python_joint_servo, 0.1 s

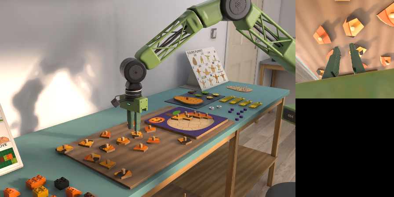R joints 0 52 75 0 53 -31, 1027 0 62, -1 0 -100, 51 -86 -1, 25. Torso joints 557. Base. Camera 1290 1028 497, -29 -92 -28, -95 30 0
arm.servo_j([0.002, 0.911, 1.305, 0.005, 0.934, -0.544])
arm.gripper.move(0.025)
torso.move(0.557)
base.move(0.000, 0.000, 0.000)

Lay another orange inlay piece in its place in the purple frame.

arm.servo_j([-0.025, 0.980, 1.135, 0.004, 1.024, -0.550])
